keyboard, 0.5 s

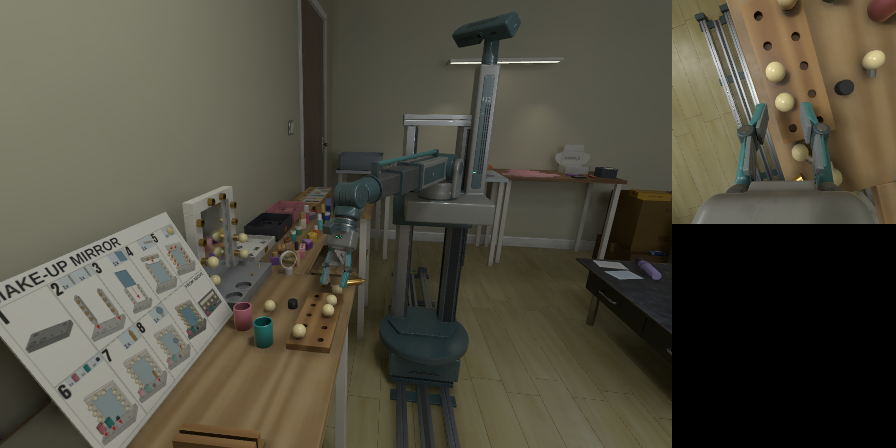R -2 409 833, -19 88 -43, -91 0 41, 40. Base. Camera 492, 0 29 96, 100 -1 0

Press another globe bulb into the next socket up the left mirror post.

> a4 f34 s9
